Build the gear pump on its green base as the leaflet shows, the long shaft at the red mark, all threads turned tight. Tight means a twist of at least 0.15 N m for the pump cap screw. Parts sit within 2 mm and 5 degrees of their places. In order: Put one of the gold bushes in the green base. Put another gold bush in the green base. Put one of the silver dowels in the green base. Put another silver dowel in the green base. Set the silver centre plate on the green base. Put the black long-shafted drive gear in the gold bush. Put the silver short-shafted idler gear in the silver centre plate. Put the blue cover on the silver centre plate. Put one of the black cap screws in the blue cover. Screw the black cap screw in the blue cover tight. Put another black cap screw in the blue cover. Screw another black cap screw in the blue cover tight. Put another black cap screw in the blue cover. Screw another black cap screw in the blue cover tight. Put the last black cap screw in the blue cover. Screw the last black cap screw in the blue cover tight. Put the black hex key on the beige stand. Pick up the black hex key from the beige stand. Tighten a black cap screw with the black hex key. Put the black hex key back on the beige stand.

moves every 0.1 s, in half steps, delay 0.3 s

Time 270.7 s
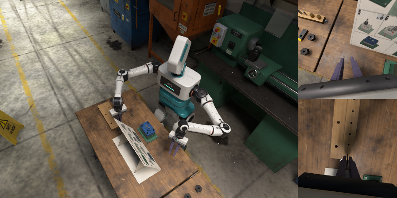C548 R449843489498600506585499553006e453780560 L553833413482594470414500551026e637788438

hold
R501470498
R503438499500496500500
R511414497500482500500
R523406495501464498500
R537416489501434496500e514442488
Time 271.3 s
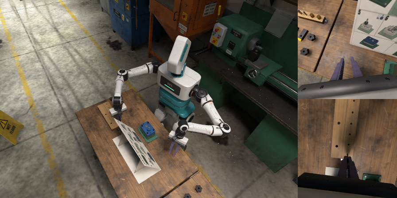C548 R449838489498600505585499553005e453779560 L553833413482594470414500551026e637788438

R552436488502408494500e516450484
R559458486502398494500e517458487
R559478486502396494500e514472488
R559490488499396496500
